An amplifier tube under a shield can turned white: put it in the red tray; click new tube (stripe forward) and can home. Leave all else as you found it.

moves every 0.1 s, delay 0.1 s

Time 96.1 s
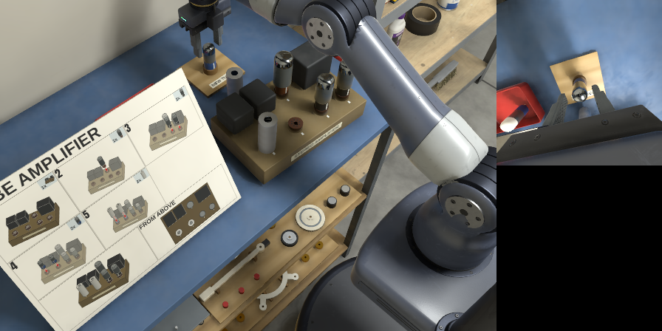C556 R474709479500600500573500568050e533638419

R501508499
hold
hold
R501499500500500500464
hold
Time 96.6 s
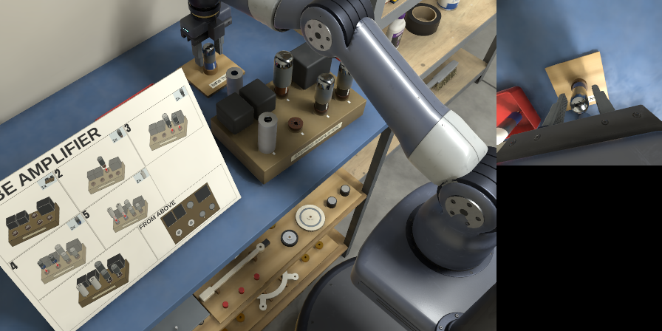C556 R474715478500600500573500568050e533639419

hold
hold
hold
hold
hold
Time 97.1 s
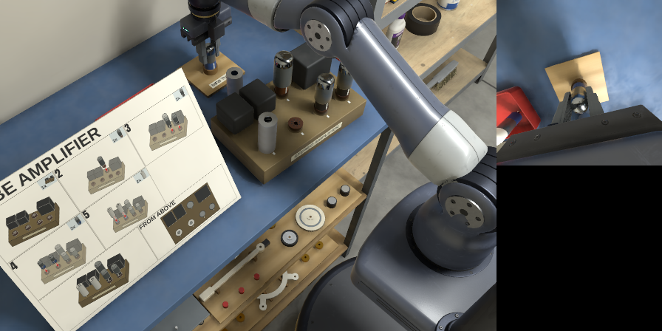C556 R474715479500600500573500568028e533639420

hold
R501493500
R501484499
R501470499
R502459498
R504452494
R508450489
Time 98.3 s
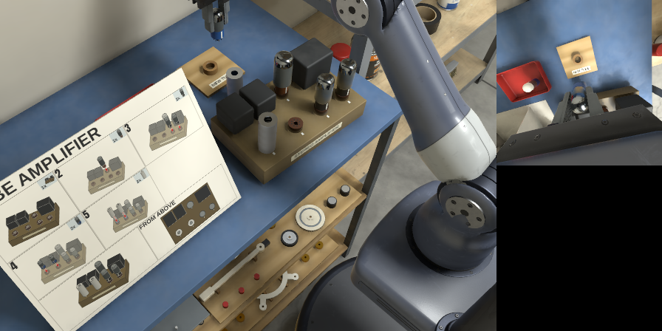C556 R482681466500600500574500567028e543616407

R533495457499501500500
R534496459
R537496460499501499500
R540496463500502499500
R540498466
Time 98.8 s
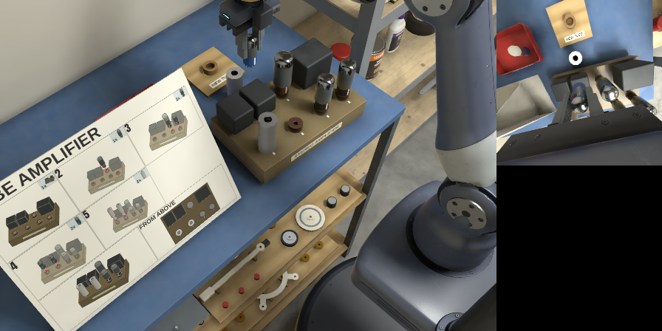C556 R499678443500600500575500566028e561596389

R540505467499501500500
R538513469499501500500
R529524477
R518531486
R509528494
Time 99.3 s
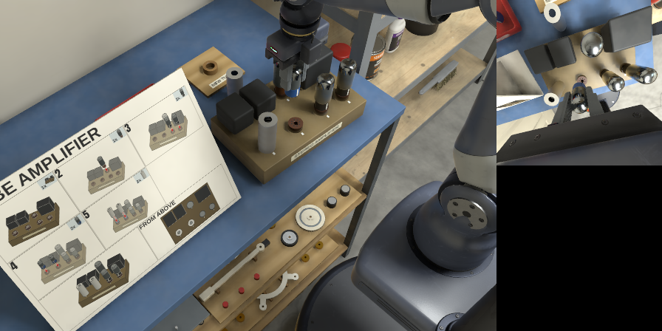C556 R519684426499600500576500564028e577589375

R504518499
R501508500
hold
R500500500
hold
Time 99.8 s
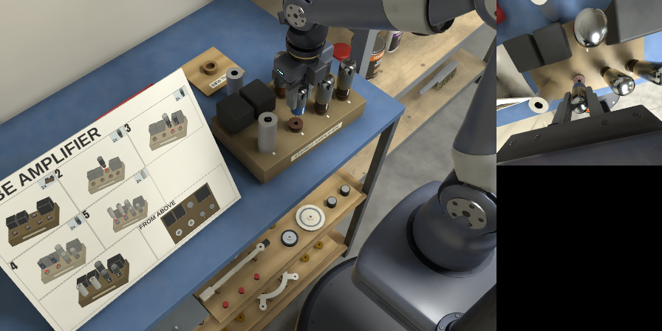C556 R521693424500600500576500564028e575589376

hold
hold
hold
R500500500
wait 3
R501506501
R501513501
R501517500
R501517500
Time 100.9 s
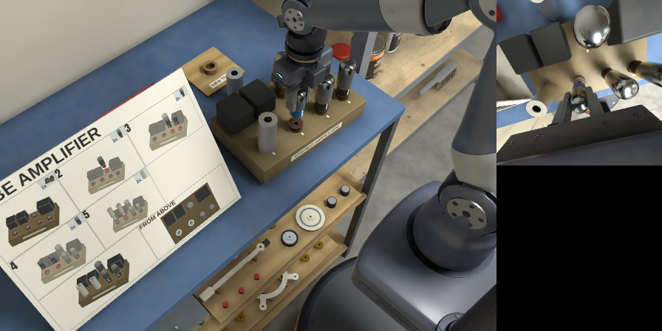C556 R521696425500600500576500564028e574590378

R501517500
R501516500
R501514500
R501513500
R501513500
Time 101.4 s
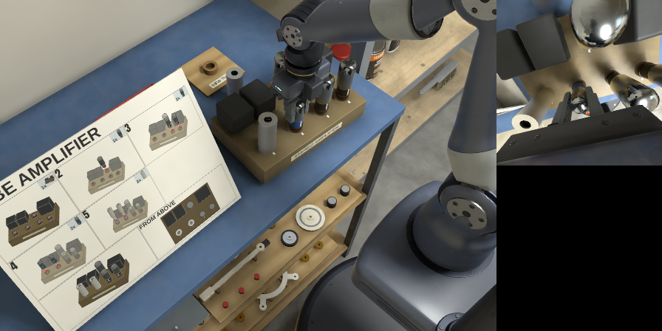C556 R521703425500600500576500565028e570591381

hold
hold
R501510500
R501506500
R501502500
R501498500
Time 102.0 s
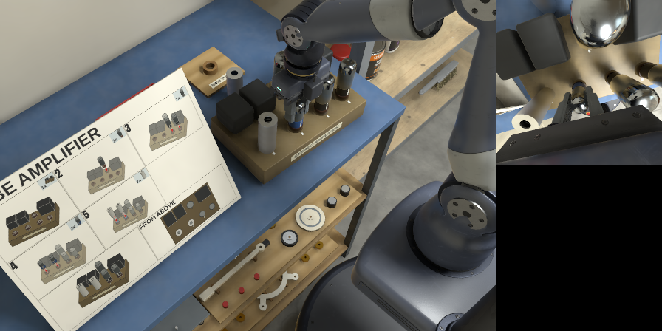C556 R521703425500600500576500564028e570591381

R501497500
hold
hold
R501497500500500500516
hold
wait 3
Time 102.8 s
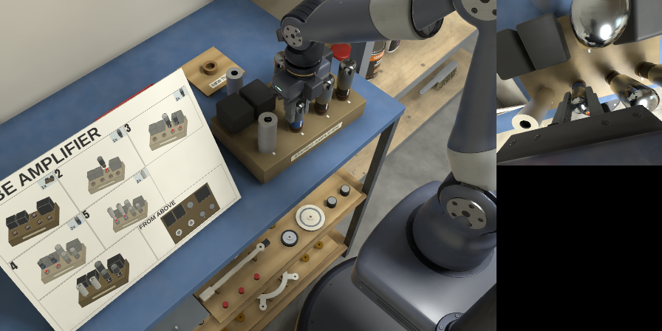C556 R521703425500600500576500564028e571591381

R501500500
hold
hold
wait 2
R501494500
R501485500
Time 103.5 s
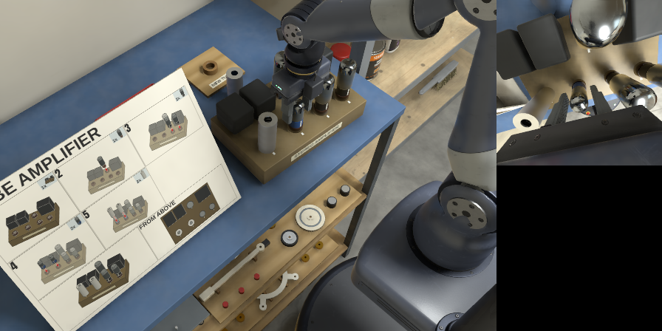C556 R521703425500600500576500564044e571591380

R500472500
R499462501
R497457504
R492457509500500500514
R482467518
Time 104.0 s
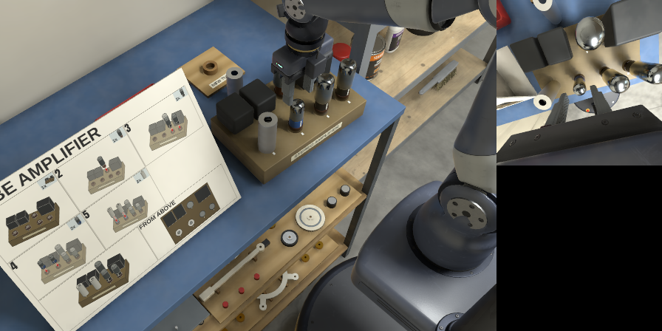C556 R520686425500600500576500564044e577589375

R472479528
R466491534
R464501536500501500500
R465509535
R466516534
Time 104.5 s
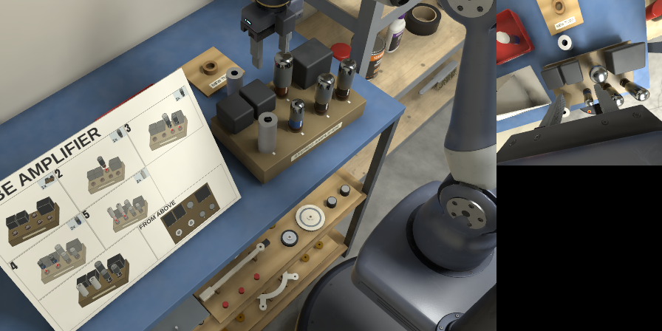C556 R505676440500600500577500564058e566594385

R470525530
R475533525
R483538517
R490539511
R496529505
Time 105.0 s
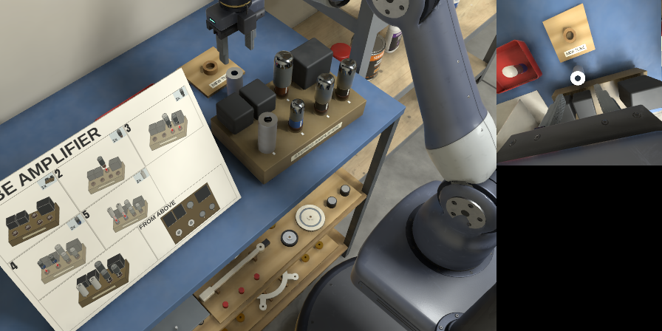C556 R490692455501600500577500564058e549607400

R499518501
R501508499
hold
hold
R501499500
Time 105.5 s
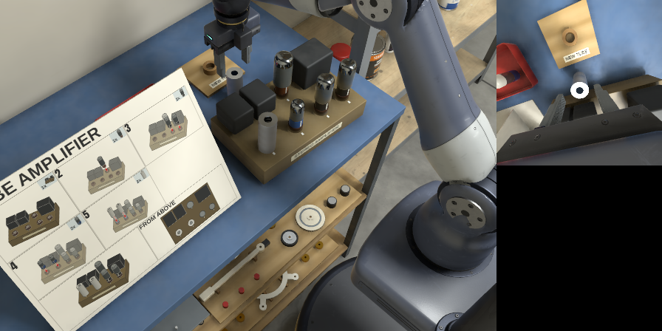C556 R489701457500600500577500564058e547610403

R501500500
R501505500
R501511500
R501520500
R501526499
R501523499
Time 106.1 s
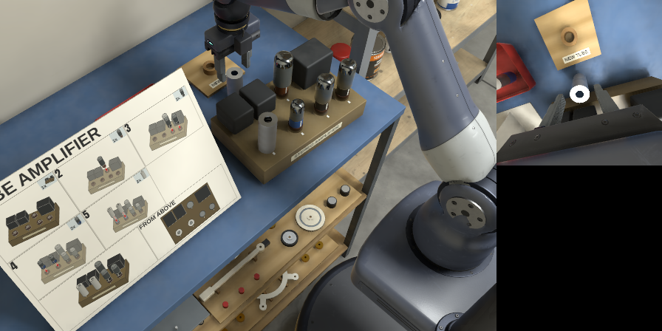C556 R489706457500600500577500564058e545612404

R501514500
R501507500
hold
hold
R502498499500501500462
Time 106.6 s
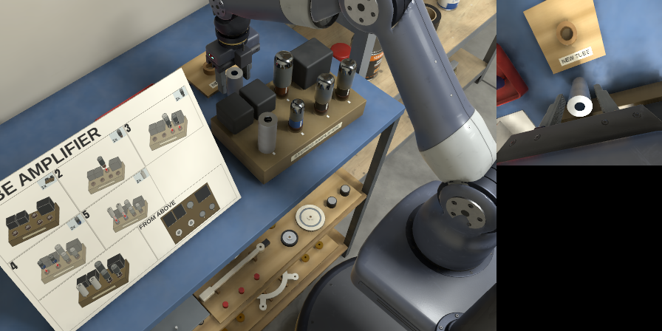C556 R489714457500600500577500564058e543614406

hold
R501499500
hold
hold
hold
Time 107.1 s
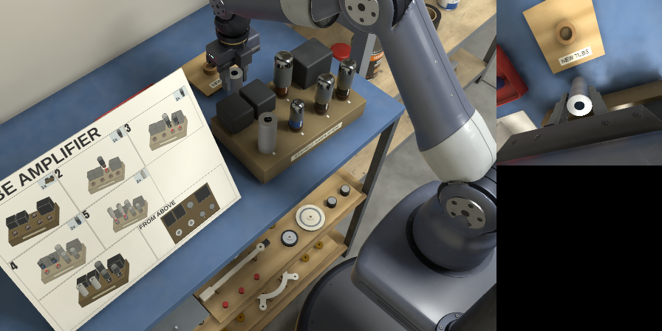C556 R489714457500600500578500563037e544614406

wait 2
R501492500
R501483500
R501469499
R501457498
R502449497
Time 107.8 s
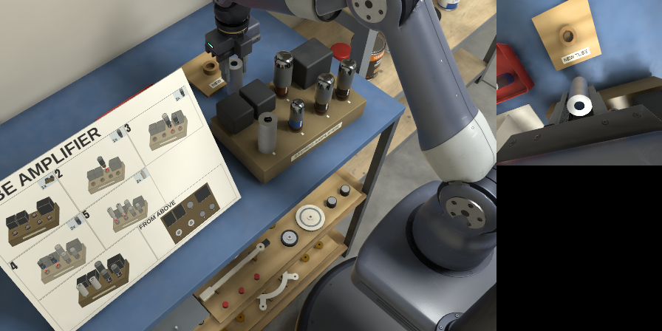C556 R489704457500600500578500563036e546612404

R503446496
R505446493
R507448489
R511456483
R515468477
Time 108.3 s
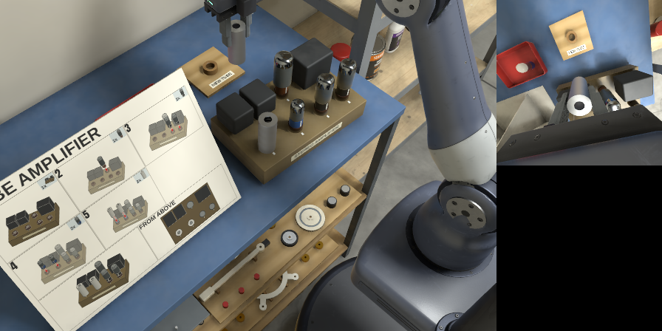C556 R491675453500600500578500563036e553604397

R521487470
R527501465
R535508464
R540510465
R542510469
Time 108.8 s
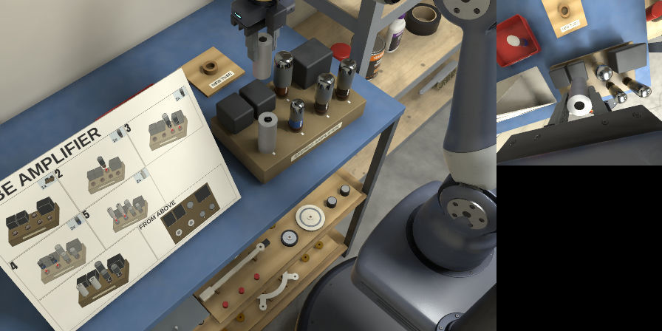C556 R505672435500600500578500563036e566593383

R539508475
R529506482
R518504489
R509502495
hold
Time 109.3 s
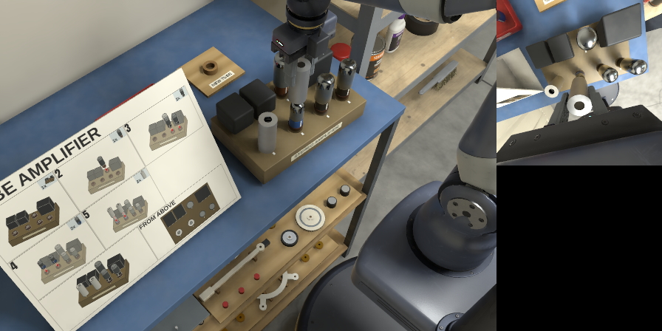C556 R521676424500600500578500563036e580588372

hold
R501504501
R501511502
R501521502
R501530501
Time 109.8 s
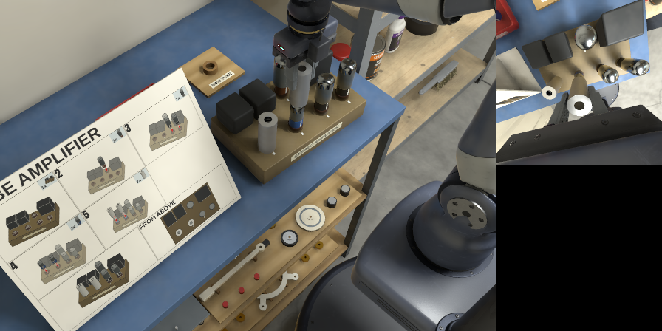C556 R521680425500600500578500563036e580588372

R501533500
R500531500
R500525500
R501519500
R501514500
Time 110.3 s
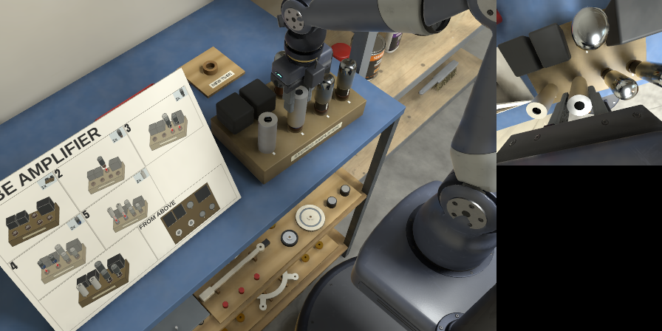C556 R521696425500600500578500563036e574590378

R501514500
R501513500
R501510500
R501510501
hold
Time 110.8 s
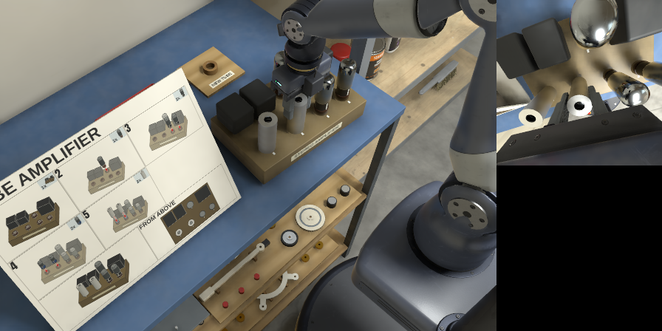C556 R521700425500600500578500563036e572591380

R501510501
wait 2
R501506501
R501503501
R501500501
R501497501
R501496501
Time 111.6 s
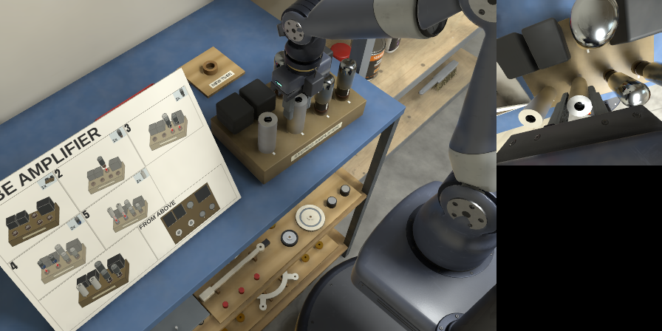C556 R521700425500600500578500563036e572591379

hold
hold
R501496501500500500516
hold
hold
hold
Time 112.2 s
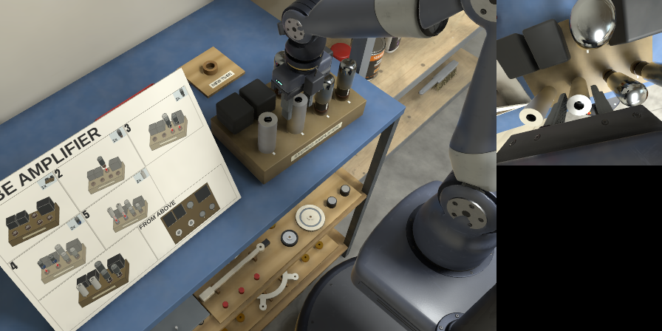C556 R521699425500600501577500563050e573590379

hold
R501500500
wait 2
R501494500
R501487500
R501475500
R500465500500500500518
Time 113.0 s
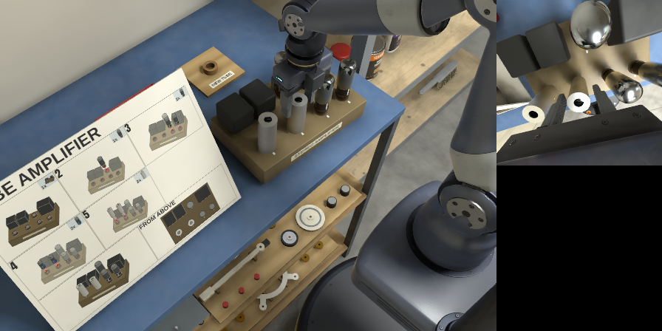C556 R521697425500600500578500563052e574590378

R500457500
R500454500
R501456500
R501462500
R501472500
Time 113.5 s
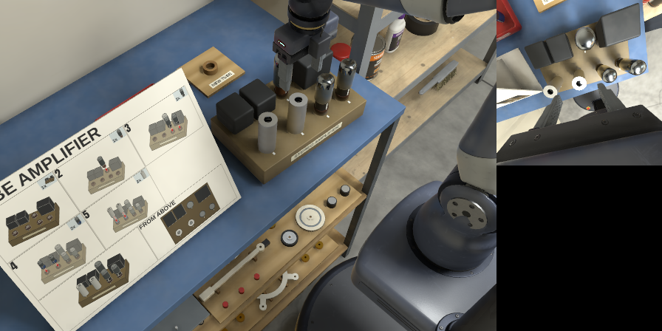C556 R521674425500600501578500563070e581588371

R500484500
R500492501
hold
hold
hold
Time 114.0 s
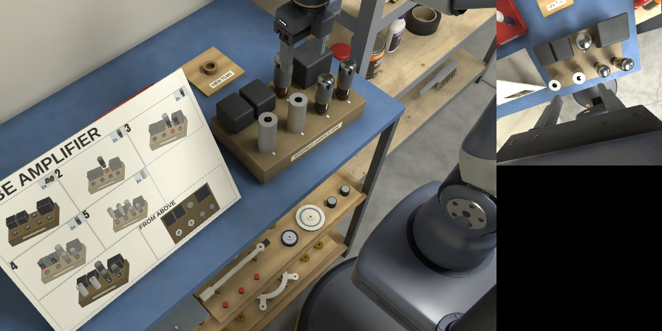C556 R521665425500600500578500563070e583587370

hold
hold
hold
hold
hold
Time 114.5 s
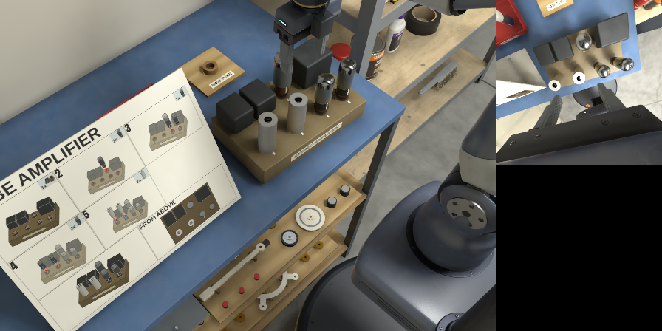C556 R521666425500600500578500563070e583587370

hold
hold
hold
hold
hold
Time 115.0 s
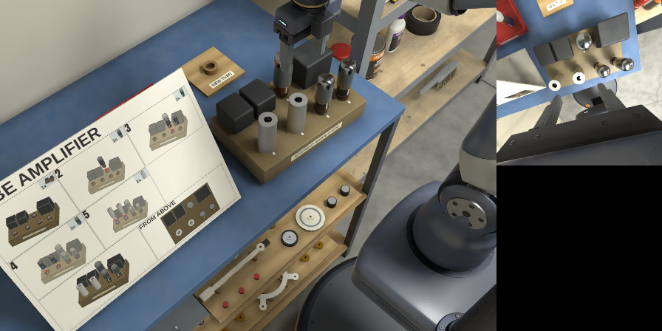C556 R521666425500600500578500563070e583587370

done
